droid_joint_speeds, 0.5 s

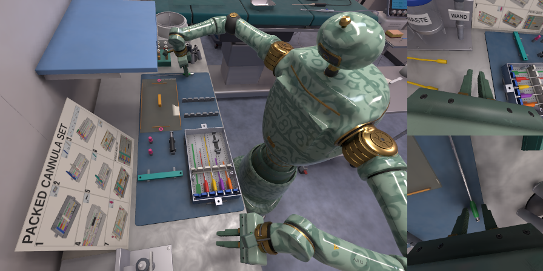R joints 107 82 -105 85 -123 116 -23, 401 -550 26, -24 5 -97, -22 -98 0, 30. L joints 99 73 -87 114 90 -56 -144, 576 299 124, 63 -30 -71, -44 -90 -1, 14. Torso joints 256. Base. Camera 698 327 727, -27 -51 -82, -93 36 9

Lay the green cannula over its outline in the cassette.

[0.00, 0.00, 0.00, 0.01, -0.01, 0.00, 0.01, 1.00, 0.00, 0.00, 0.00, 0.00, 0.00, 0.00, 0.00, 0.87, 0.000, 0.000, 0.000, 0.000]
